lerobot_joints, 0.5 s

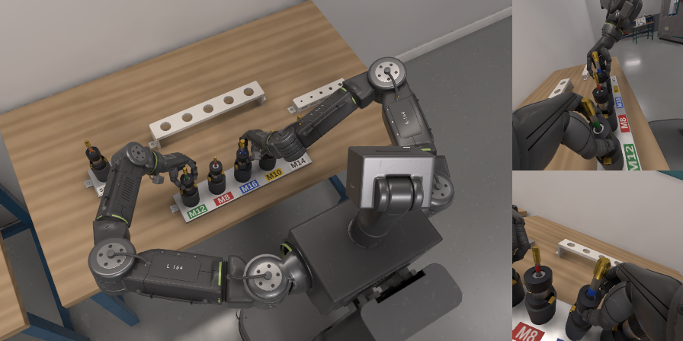R joints 97 23 -109 121 42 -69 126, 464 39 151, 4 36 -93, 99 -10 1, 28, tips 13 16 104, 19 60 105, 3 54 104, -9 36 47, -18 35 43. L joints 91 61 -104 91 135 -65 -45, 463 223 150, -39 -16 -91, -37 93 0, 30, tips 14 -15 104, 21 -57 105, 5 -59 105, -9 -36 47, -18 -35 42. Torso joints 766. Base. Camera -79 367 1284, 38 -26 -89, -48 -87 5
{"right_j1.pos": 96.6, "right_j2.pos": 22.9, "right_j3.pos": -109.5, "right_j4.pos": 120.7, "right_j5.pos": 41.7, "right_j6.pos": -68.8, "right_j7.pos": 126.1, "right_grip.pos": 35, "right_thumb_x.pos": 12.8, "right_thumb_y.pos": 16.4, "right_thumb_z.pos": 104.3, "right_index_x.pos": 18.5, "right_index_y.pos": 60.0, "right_index_z.pos": 105.4, "right_middle_x.pos": 3.5, "right_middle_y.pos": 54.5, "right_middle_z.pos": 103.8, "right_ring_x.pos": -8.8, "right_ring_y.pos": 35.6, "right_ring_z.pos": 47.2, "right_little_x.pos": -18.3, "right_little_y.pos": 34.9, "right_little_z.pos": 42.7, "left_j1.pos": 90.8, "left_j2.pos": 60.8, "left_j3.pos": -103.8, "left_j4.pos": 91.3, "left_j5.pos": 134.7, "left_j6.pos": -64.7, "left_j7.pos": -44.8, "left_grip.pos": 37, "left_thumb_x.pos": 14.3, "left_thumb_y.pos": -15.3, "left_thumb_z.pos": 104.5, "left_index_x.pos": 20.9, "left_index_y.pos": -56.6, "left_index_z.pos": 105.0, "left_middle_x.pos": 4.7, "left_middle_y.pos": -59.3, "left_middle_z.pos": 105.0, "left_ring_x.pos": -8.8, "left_ring_y.pos": -36.3, "left_ring_z.pos": 46.9, "left_little_x.pos": -18.5, "left_little_y.pos": -35.4, "left_little_z.pos": 42.3, "t1.pos": 765.9, "forward.pos": 0.0, "left.pos": 0.0, "turn_left.pos": 0.0}

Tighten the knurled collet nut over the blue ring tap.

{"right_j1.pos": 97.7, "right_j2.pos": 22.7, "right_j3.pos": -107.9, "right_j4.pos": 120.9, "right_j5.pos": 44.1, "right_j6.pos": -69.6, "right_j7.pos": 126.0, "right_grip.pos": 58, "right_thumb_x.pos": 13.7, "right_thumb_y.pos": 6.3, "right_thumb_z.pos": 104.3, "right_index_x.pos": 19.3, "right_index_y.pos": 71.0, "right_index_z.pos": 105.5, "right_middle_x.pos": 4.0, "right_middle_y.pos": 69.1, "right_middle_z.pos": 104.9, "right_ring_x.pos": -8.8, "right_ring_y.pos": 33.6, "right_ring_z.pos": 49.2, "right_little_x.pos": -17.8, "right_little_y.pos": 34.2, "right_little_z.pos": 43.5, "left_j1.pos": 91.6, "left_j2.pos": 60.6, "left_j3.pos": -102.9, "left_j4.pos": 91.1, "left_j5.pos": 135.4, "left_j6.pos": -66.7, "left_j7.pos": -45.0, "left_grip.pos": 59, "left_thumb_x.pos": 12.1, "left_thumb_y.pos": -5.5, "left_thumb_z.pos": 103.7, "left_index_x.pos": 19.9, "left_index_y.pos": -69.7, "left_index_z.pos": 105.1, "left_middle_x.pos": 4.9, "left_middle_y.pos": -71.4, "left_middle_z.pos": 105.0, "left_ring_x.pos": -8.8, "left_ring_y.pos": -36.3, "left_ring_z.pos": 49.9, "left_little_x.pos": -18.5, "left_little_y.pos": -34.4, "left_little_z.pos": 43.3, "t1.pos": 766.1, "forward.pos": 0.0, "left.pos": 0.0, "turn_left.pos": 0.0}
